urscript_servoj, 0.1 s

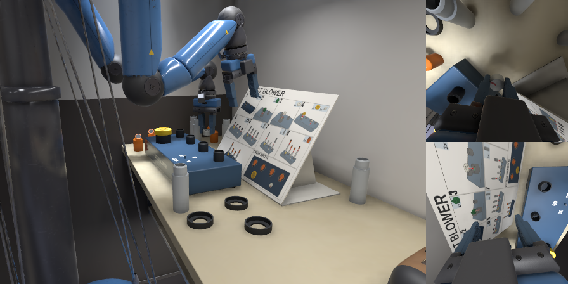R joints 12 -8 137 0 -113 92, 388 -279 238, 26 -5 -97, -94 22 -26, 78. L joints -34 20 76 0 -96 52, 474 -55 93, 0 0 -100, 30 -95 0, 31. Torso joints 786. Base. Camera -394 -816 330, 74 63 -24, 65 -76 1
servoj([0.2034, -0.1448, 2.3852, 0.0015, -1.9759, 1.5994]) # right
rq_move(42) # right
servoj([-0.6009, 0.3456, 1.3254, 0.0017, -1.6694, 0.9028]) # left
rq_move(172) # left
set_torso([0.786])
set_base([0.000, 0.000, 0.0000])

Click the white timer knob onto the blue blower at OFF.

servoj([-0.6113, 0.3230, 1.3957, 0.0003, -1.7252, 1.2359]) # left
rq_move(204) # left
